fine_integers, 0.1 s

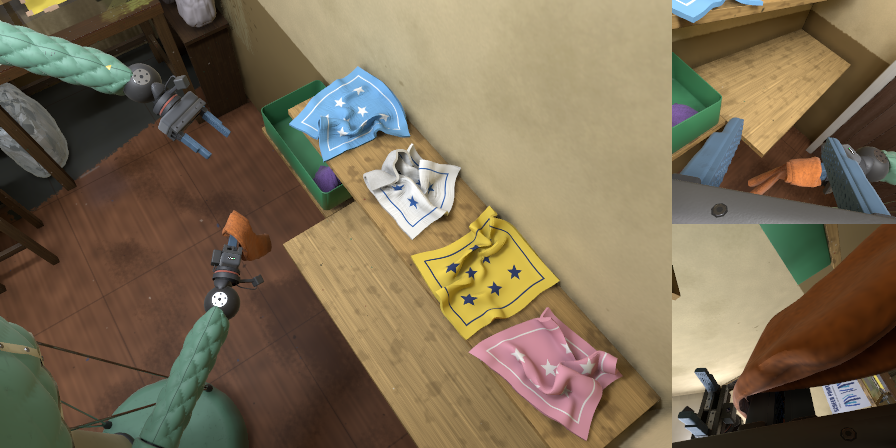R 589 258 922, 61 79 5, -24 24 -94, 4. L 644 371 1128, 38 -80 -47, -86 -49 15, 70. Base. Camera 525 -362 2079, 23 37 -90, 83 -55 -2
58907,25796,92208,-13433,7316,-2567,374,64401,37085,112786,20117,-10441,10769,7025,0,0,0

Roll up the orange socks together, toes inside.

58901,25795,92222,-13440,7303,-2582,191,64390,37092,112794,20117,-10442,10768,7025,11,-8,0
